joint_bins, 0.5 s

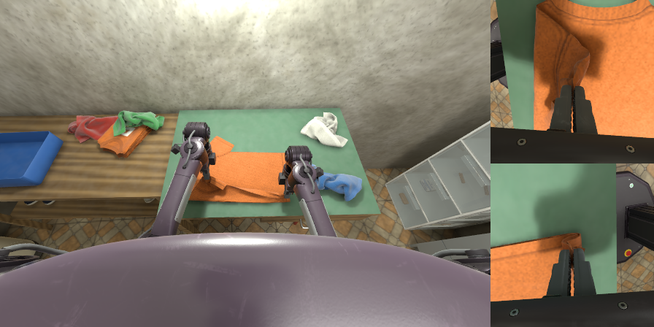R joints -3 0 -10 95 8 -108 -87, 380 -167 40, -27 1 -96, -96 2 27, 3. L joints 10 -1 -12 87 11 -113 -90, 443 154 79, -27 0 -96, 96 -2 -27, 2. Torso joints 807. Base. Head 0 60. Camera 121 0 741, 50 0 -87, 0 -100 0

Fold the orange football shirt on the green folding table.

139 125 131 109 127 125 126 5 151 120 136 77 124 146 125 2 128 128 128 128 128 128
